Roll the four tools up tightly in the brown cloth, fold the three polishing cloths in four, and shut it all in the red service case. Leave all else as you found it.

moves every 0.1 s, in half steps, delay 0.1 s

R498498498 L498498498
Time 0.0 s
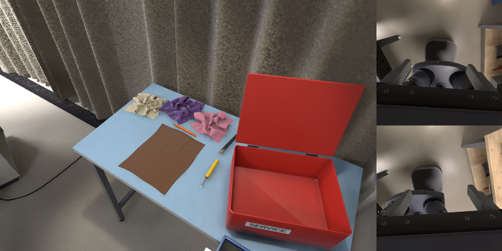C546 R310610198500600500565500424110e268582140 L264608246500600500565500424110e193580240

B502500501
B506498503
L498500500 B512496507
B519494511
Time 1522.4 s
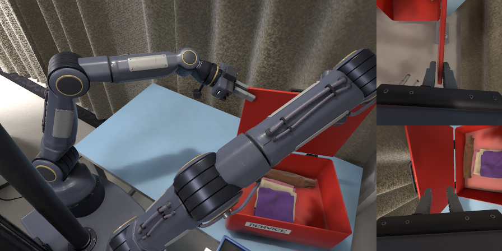C546 R586605367519582554484557420029e510589302 L553618397590542486520491598013e427587379

L494500489504500497500
L493500485508500497500
L492502479510500498500
L492502475512500498500
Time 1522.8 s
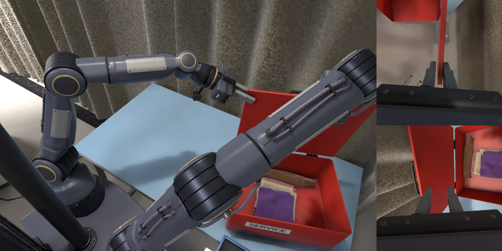C546 R586605367519582554484557420029e510589302 L553619394590542488519486597013e425586377

L491502473512500498500
L492502475511500496500
L491504473511500496500
L491504473512500498500
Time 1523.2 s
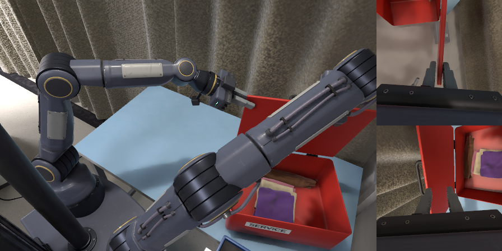C546 R586605367519582554484557420029e510589302 L552619388591541491519477596013e423585374

L491504473512500498500
L491504473514500498500
L491508473514500498500
L492506475512500498500
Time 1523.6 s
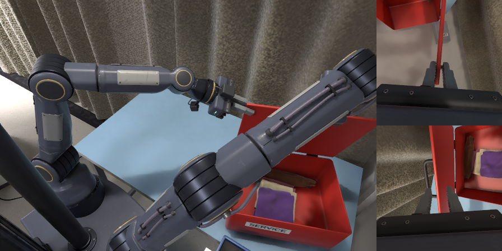C546 R586605367519582554484557420029e510589302 L551621383592540495519468593013e421584370

L492506477512500498500
L492506477511500496500
L492506479510500496500
L493506481508500499500
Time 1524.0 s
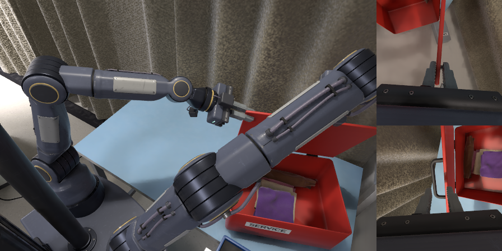C546 R586605367519582554484557420029e510589302 L550623378592538498518461590013e419583367

L494504487506500499500
L496502490504500499500
L497500496502500500500
hold
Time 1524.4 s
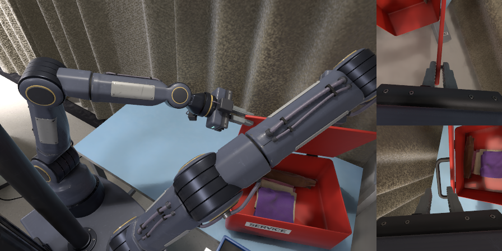C546 R586605367520582554484557420029e510589302 L549623376592538499518458589013e419583366

hold
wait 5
R496502503500500500497
R499506506498500500500
R500512512496500499500
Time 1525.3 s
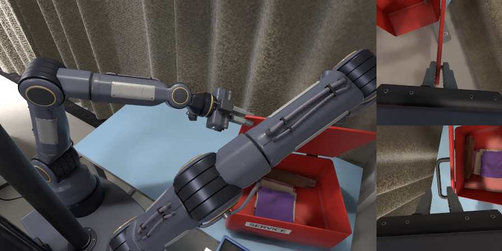C546 R586606367519582554484557419028e510589303 L549624376592538500518458589013e419583366

R503518516494500499494
R503522518494500501500 L496498501
R503524520494500501500
R503520518494500501500
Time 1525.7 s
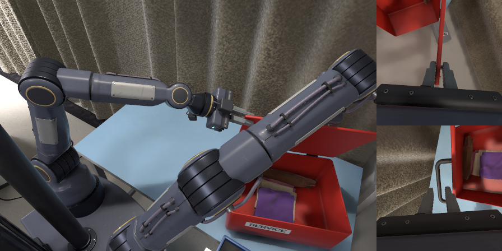C546 R587610371519584551484553417022e512590306 L549624376592538500518458589013e419583366

R500518514
R500518512496500501500
R500516510
R502516510
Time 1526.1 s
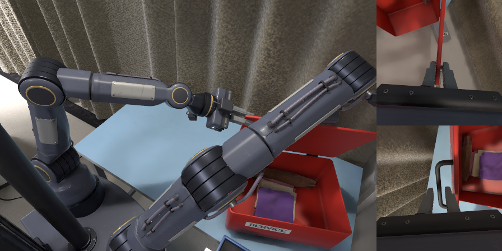C546 R588614373518586548483551416022e513591308 L549624376592538500518458589013e419583366

R501516508
R501514508e508504497
R499514508
R499514508498500500500
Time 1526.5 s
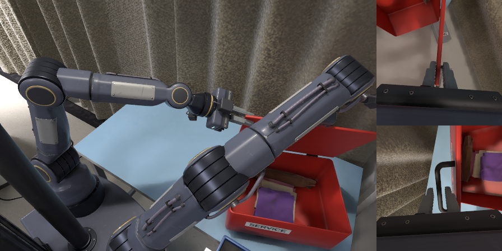C546 R589618375518586548483551416022e515592307 L549624376592538500518458589013e419583366

R499512508
R499508506
R498504502
hold
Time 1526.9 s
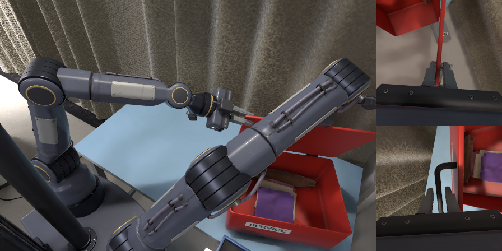C546 R589620377518586547483550415022e515592308 L549624376592538500518458589013e419583366

R496498501
hold
hold
R498498500500500500495
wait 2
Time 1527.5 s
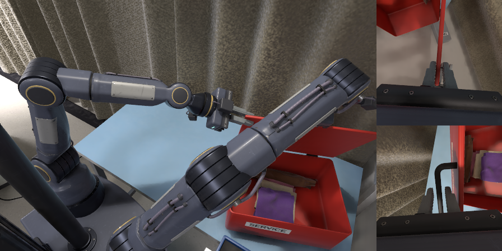C546 R590621377518586547483550415022e515592309 L549624376592538500518458589013e419583366

R496498499
hold
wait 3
L496498501500500500513
hold
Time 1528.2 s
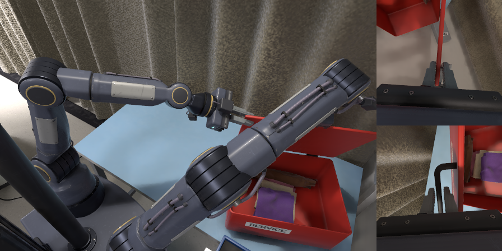C546 R589621377518586547483550415017e515592308 L549624376592538500518458589013e419583366

hold
hold
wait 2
L494496499
L487494498
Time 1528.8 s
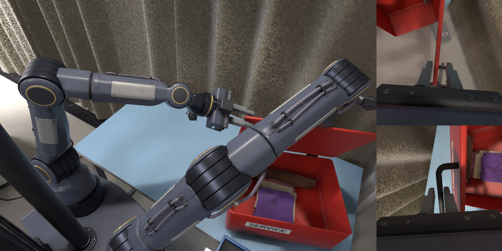C546 R589621377518586547483550415017e515592308 L549624376592538500518458589026e419583366

L480492500
L474490501
R496496501500502498500 L467486500
L463484498500500500503
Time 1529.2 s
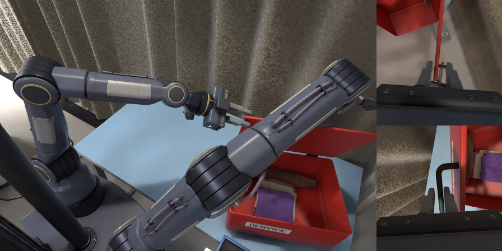C546 R589621377518586547483550415017e515592308 L546622376592538500518458589026e415582365

R496498499 L459484499
R495500495 L460486501500500500504
R494502489502498500500 L461490507499498504500
R493504483 L462494515497498507500
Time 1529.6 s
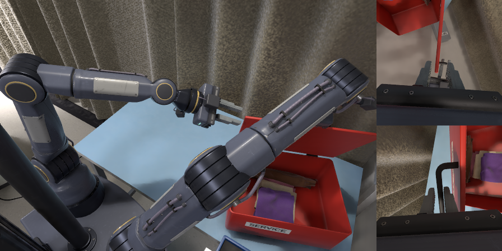C546 R589621376519586547483550415017e514592307 L538619376592538500518458589030e407580365

R492506475504500501500 L461502523498498511500
R489510470504500501500 L463508531496498513500
R488514464506498501500 L461510533497500517503
R487516460506498501500 L461510535495500517504
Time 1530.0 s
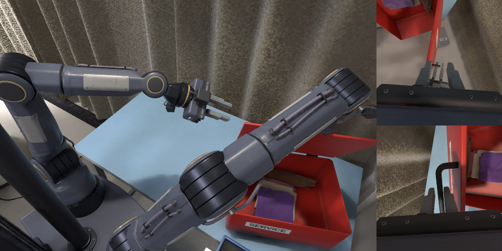C546 R588623371518585549483552416017e511590301 L531620381589546500520462590033e403579365

R488518457506498501500 L460510537495498517500
R489520459506498499500 L460512537495498517500
R489522459506498501500 L460510537495498517500
R487524458506500501500 L458510540495498517503
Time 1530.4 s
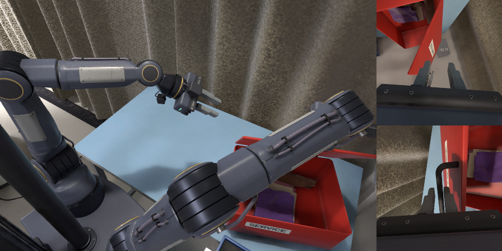C546 R587627363517583553484556419017e507588296 L524623388583555499523467591034e401579366

R488526457506500501500 L458512538495498519500
R487528460506498501500 L458512538495498519500
R490530463506498501500 L460512535497500517500
R490530465506498501500 L461510535496500515500
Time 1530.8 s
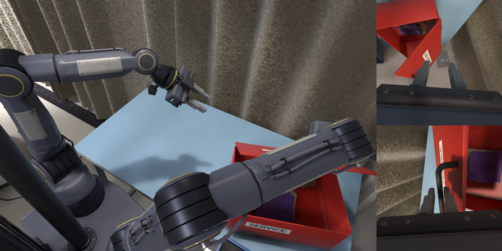C546 R584633354516580558484560421017e502586290 L515625397575566497526474593037e399579369

R490534463504498501500 L461510535495498517500
R490534465506498501500 L463510531495498517503
R491532469 L466508528496498515500
R490526475504498499500 L472506525498500511500
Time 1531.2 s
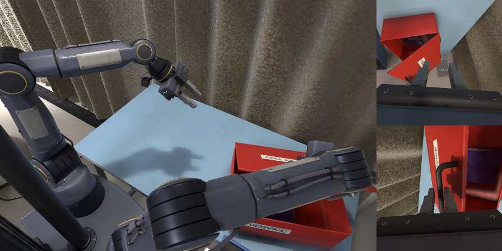C546 R583641347515577562485563424017e500586288 L508628403567574496528480594037e399579371

R493520481504498499500 L479504518497500507500
R494512489 L486502511499500504500
hold
R496498499
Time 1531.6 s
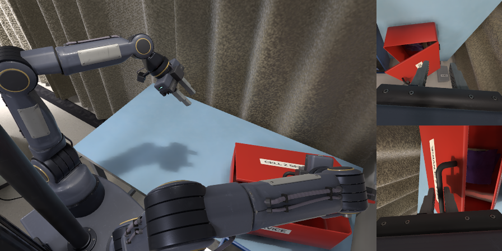C546 R582645344514576563485565425017e499586287 L505629407563577495529483594040e399579372

hold
hold
R495500497
R495506495
R494514489502498502500
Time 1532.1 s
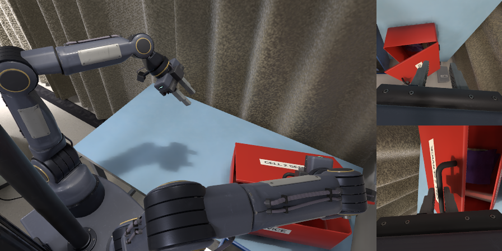C546 R582646343514576563485565425017e499585287 L505629407563578495529483594040e399579372

R494520487504498501500
R495528483504498501500
R493532481504498501500
R493532481506498501500
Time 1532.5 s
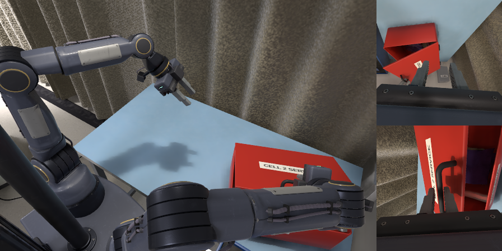C546 R581651340512575566486567427017e500586287 L505629407563578495529483594040e399579372

R493532481
R493528483504500501500
R493528485504498501500
R494526487504498499500
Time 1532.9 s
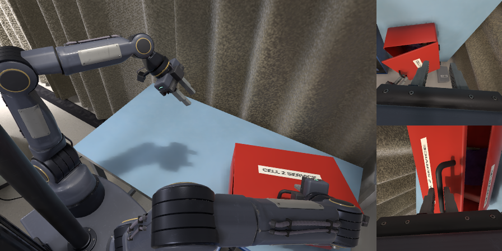C546 R581658336511572568486569429017e502587287 L505629407563578495529483594040e399579372

R496526489504498499500
R496522490504500499500
R494522491
R495520493502500500500
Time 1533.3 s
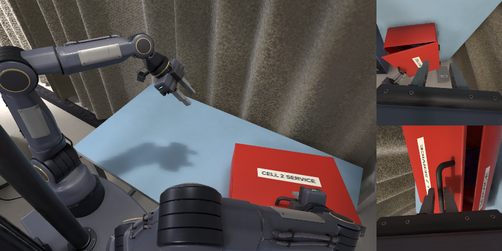C546 R580663334511570570486571431017e503587287 L505629407563578495529483594040e399579372

R495518495502498502500
R495516495504498501500
R495514495
R495514495
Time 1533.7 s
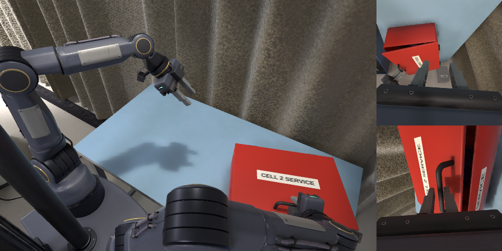C546 R580667333510569572486572432017e506588287 L505629407563578495529483594040e399579372

R495512497502500500500
R495510497
R496508499
R498506498
